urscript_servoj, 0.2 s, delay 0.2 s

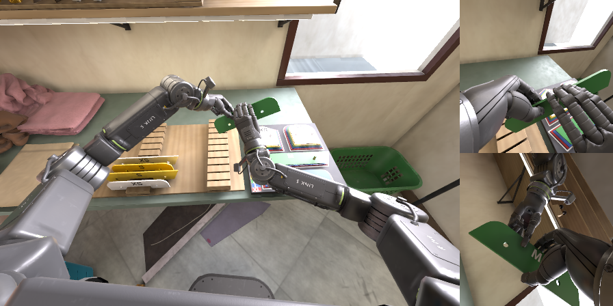R joints 47 28 -77 103 -59 -54 72, 595 -3 196, 96 -1 -26, 23 51 83, 52, tips 13 7 105, 18 72 106, 3 72 105, -11 72 102, -23 69 91. L joints 59 32 -53 89 -111 58 -118, 603 34 192, -16 -73 -67, -98 4 19, 0, tips 12 -32 104, 20 -44 106, 5 -45 105, -9 -36 47, -18 -35 42. Torso joints 717. Base. Head 4 51. Camera 130 6 582, 63 5 -78, 8 -100 0
servoj([0.8230, 0.4870, -1.3393, 1.7979, -1.0348, -0.9488, 1.2557]) # right
rq_move(91) # right
set_thumb([0.013, 0.007, 0.105]) # right
set_index([0.018, 0.072, 0.106]) # right
set_middle([0.003, 0.072, 0.105]) # right
set_ring([-0.011, 0.072, 0.102]) # right
set_little([-0.023, 0.069, 0.091]) # right
servoj([1.0251, 0.5600, -0.9256, 1.5603, -1.9291, 1.0084, -2.0631]) # left
rq_move(255) # left
set_thumb([0.012, -0.032, 0.104]) # left
set_index([0.020, -0.044, 0.106]) # left
set_middle([0.005, -0.045, 0.105]) # left
set_ring([-0.009, -0.036, 0.047]) # left
set_little([-0.018, -0.035, 0.042]) # left
set_torso([0.717])
set_base([0.000, 0.000, 0.0000])
set_head([0.0760, 0.8899])

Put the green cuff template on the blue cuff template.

servoj([0.8178, 0.4959, -1.3387, 1.8033, -1.0407, -0.9482, 1.2617]) # right
rq_move(138) # right
set_thumb([0.014, 0.020, 0.104]) # right
set_index([0.018, 0.065, 0.106]) # right
set_middle([0.003, 0.070, 0.105]) # right
set_ring([-0.011, 0.070, 0.102]) # right
servoj([1.0221, 0.5566, -0.9284, 1.5632, -1.9357, 1.0050, -2.0568]) # left
rq_move(241) # left
set_thumb([0.012, -0.029, 0.104]) # left
set_index([0.021, -0.046, 0.106]) # left
set_middle([0.005, -0.047, 0.105]) # left
set_base([0.000, 0.000, -0.0002])
set_head([0.0780, 0.8902])
